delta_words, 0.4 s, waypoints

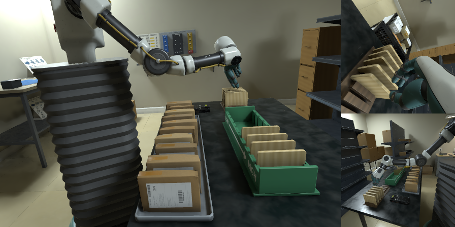R 297 217 1031, 42 91 -2, 7 -1 100, 16, tips 15 32 125, 24 62 125, 6 62 125, -10 40 66, -22 39 60. Base. Camera 1093, -3 31 95, 100 9 0

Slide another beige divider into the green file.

R down 32 near 7 tipaway 3 cw 1t499500500i500500500m500501500r500500500l500500500 B500500500
